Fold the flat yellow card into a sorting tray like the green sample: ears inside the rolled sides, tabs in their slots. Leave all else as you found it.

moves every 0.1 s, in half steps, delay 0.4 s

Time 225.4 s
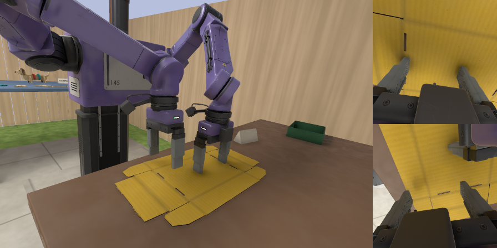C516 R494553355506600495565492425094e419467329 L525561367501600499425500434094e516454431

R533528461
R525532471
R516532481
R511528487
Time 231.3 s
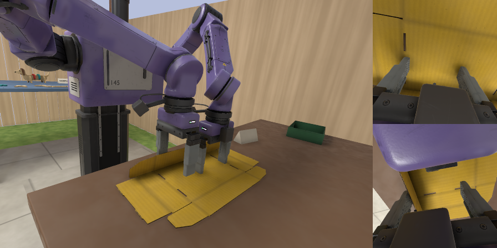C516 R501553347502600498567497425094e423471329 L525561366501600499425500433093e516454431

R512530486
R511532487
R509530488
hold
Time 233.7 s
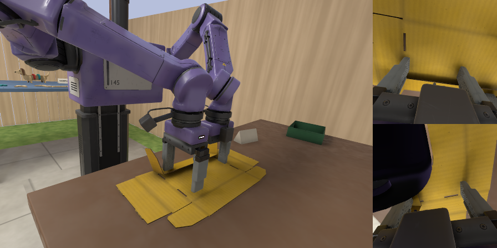C516 R504559344501600499567498426094e427475330 L525561366501600499425500433093e516454431

R542482453505500504500e527516509
R553494442505500504500e541530513
R554514439505496504500
R545528447504492502500
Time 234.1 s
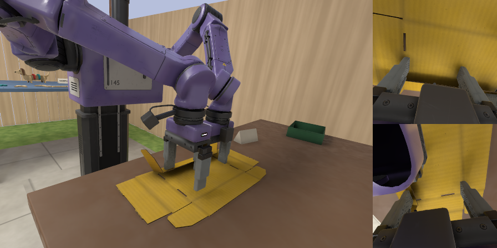C516 R506556342501600499568499427094e428474330 L525561366501600499425500433093e516454431

R529536463
R515538479
R508532493
R500526500
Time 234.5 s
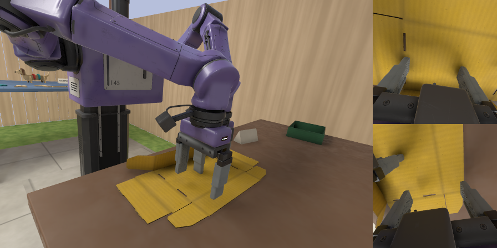C516 R514556333498600502569503428094e434480333 L525561366501600499425500433093e516454431

R495516508
R488508512
hold
R494502506
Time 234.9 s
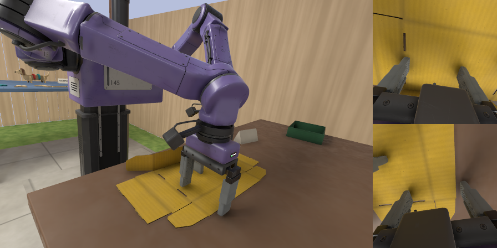C516 R516561331498600502571503429094e437483333 L525561366501600499425500433094e516454431

hold
hold
hold
R499502505504500500500
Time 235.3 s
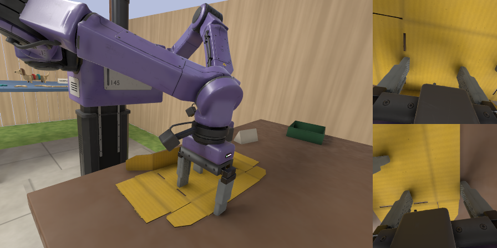C516 R514561332499600502570502429094e435482333 L525561367500600499425500434094e516454431

R495502508507500496500
R495502508511500491500
R496502505516500488500
R499502505519498486500
R499500505519500486500
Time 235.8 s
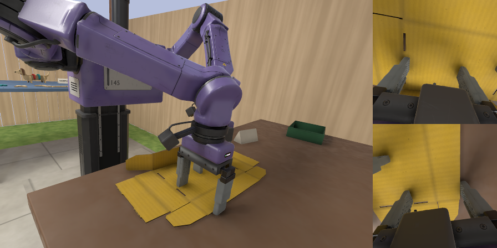C516 R514561332499600502570502429094e434482332 L525561367500600499425500434094e516454431

R501500506515506491500e473512486
R502498508511512498500
R502494508508512509500
R501488506506506517500
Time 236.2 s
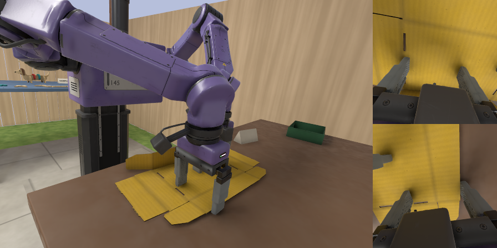C516 R513561332507599509570502428094e429483329 L525561367500600500424500435094e516454431

R498482508502500522500
R495478508496496524500
R492476510489494521500
R488476512483494515500
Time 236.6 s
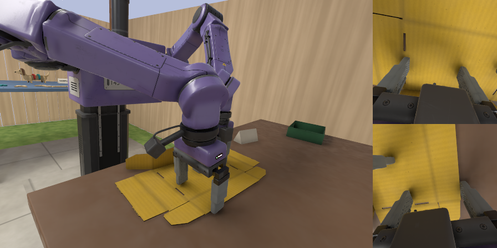C516 R514560333509599514566504425094e429483329 L525561367500600500424500435094e516454431

R482480520483496503500
R476486526485498498500e470468493
R470494535490500495500e462474488
R466502540e465482489
